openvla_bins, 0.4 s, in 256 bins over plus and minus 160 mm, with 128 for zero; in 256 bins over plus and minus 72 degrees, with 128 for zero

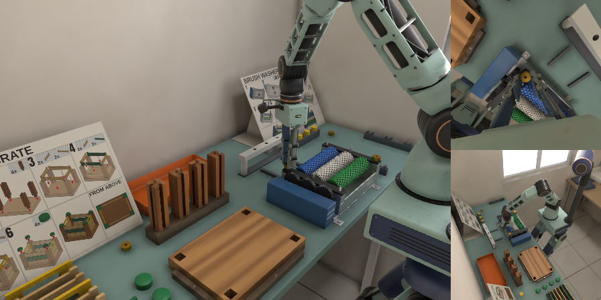R 193 29 1139, 3 92 39, -28 -36 89, 24. Base. Camera 654, 0 -89 -45

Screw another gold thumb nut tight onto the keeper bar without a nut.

129 129 127 128 207 169 0 128 128 128
